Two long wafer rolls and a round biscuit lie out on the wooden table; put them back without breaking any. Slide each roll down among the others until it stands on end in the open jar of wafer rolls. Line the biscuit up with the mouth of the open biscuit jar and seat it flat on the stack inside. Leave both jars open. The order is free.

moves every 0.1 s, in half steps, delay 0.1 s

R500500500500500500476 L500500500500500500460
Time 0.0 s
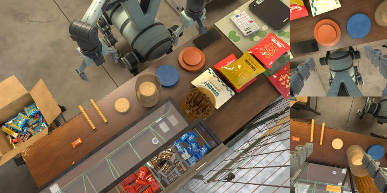C571 R456698345500600500581500559116e486640425 L542712392500600500419500441116e587665463

R500498500498496498500 L490490498497498503460
R500496502497488495500 L476476497492496508460
R499492506495478495500e492494510 L458456495485496513500
R499490506493470492500e503498507 L442440493480494518460
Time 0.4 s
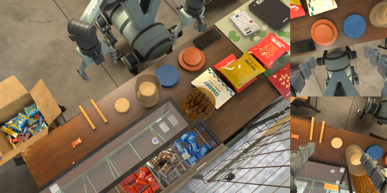C571 R456697346503600498575499566098e485639427 L537707391494600494421492439102e587663464

R497488505494466490500e508502502 L433432489477492522460
R497490505494464490500e509504498 L431434487476490524460
R499492506494464490500e502502500 L434444484476492524460
R501494504494464490500e498502498 L437454480476492524467
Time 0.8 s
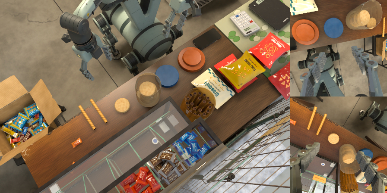C571 R456695347511599495554499584092e486640427 L522693388479595476428468438054e586659467

R500500502494464490500 L440464477476490525500
R502506498495464493500 L442476473476490525500
R504510499497464495500 L448488468474492523500e509502504
R505516497497464495500 L450498465474492523500e510504502
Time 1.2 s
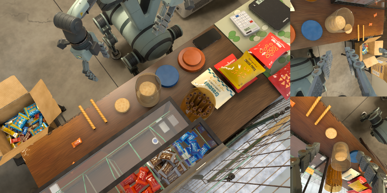C571 R456696347518598495528499596092e482638427 L509687382466584457440446441034e587659468

R505522495499464496500 L454510459476492524500e511510498
R508528492498464498500 L455524453476492524500
R508534490498462500500e503510478 L460536450474490525500
R510538490500462502500e519518471 L463546447474490525500
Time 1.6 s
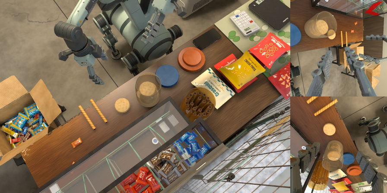C571 R458702346521598500500500600092e480638424 L499691372456567440456426449034e588662467

R513544487500464502500e512514472 L465552445476492524500
R512550484498464502500 L467558444476492524500
R512556484497464503500 L474554451477492520500
R516560483496464507500 L479544465482494515500e473494482
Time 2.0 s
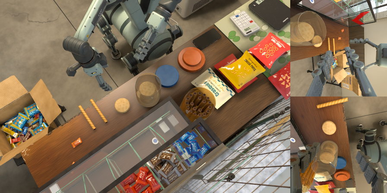C571 R461713343518598505472501596092e481641418 L492702361451547427472412461034e584661463

R517564479496464507500 L488528479492498508500e492512480
R517568477494464509500 L496514491497500503500e501512488
R518574475494464509500 Le500502498
R520576476492466510500
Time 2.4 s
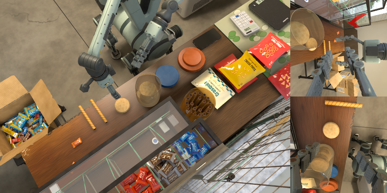C571 R465728338510599505446501584092e484644412 L490706358449542425476409465034e582662460

R520580474492466510500e532530474
R521578472492466510500e539538472
R518568475494470509500
R514552483494476507500
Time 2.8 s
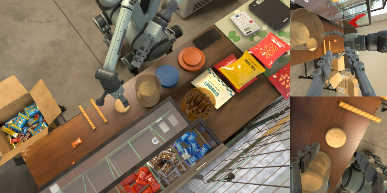C571 R469745332502600502426500568092e491652406 L490706358449542425476409465034e582662460

R508532490495486503500
hold
hold
hold
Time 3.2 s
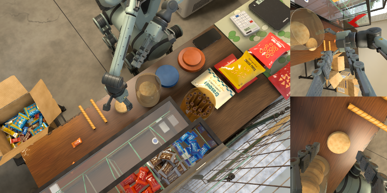C571 R470749330500600500422500563092e492653405 L490706358449542425476409465034e582662460

R500500500
R500506500
R500522500
R502540502
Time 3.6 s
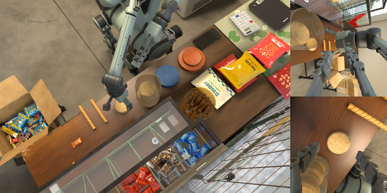C571 R470751330500600500422500563092e492654404 L490706358449542425476409465034e582662460

R502552502500498502500
R500552500
R500544500e512520484
R500530500e519522490
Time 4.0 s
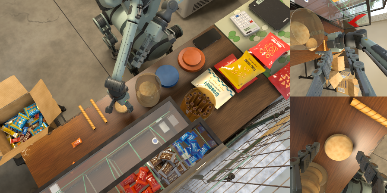C571 R470762331499600500422500562092e494658400 L490706358449542425476409465034e582662460

R500516500e513516495
R500508500e505506497
Re500502498
hold
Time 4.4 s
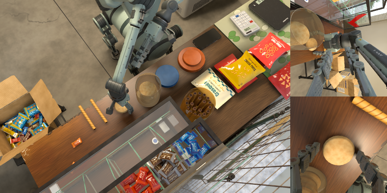C571 R470764331499600500422500562092e496660400 L490706358449542425476409465034e582662460

hold
R500500500500500500480
R500500500
hold
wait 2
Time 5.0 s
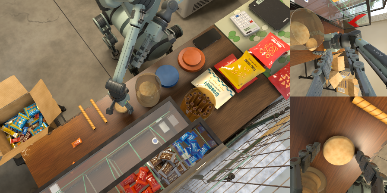C571 R470764331500600500422500562081e496660400 L490706358449542425476409465034e582662460

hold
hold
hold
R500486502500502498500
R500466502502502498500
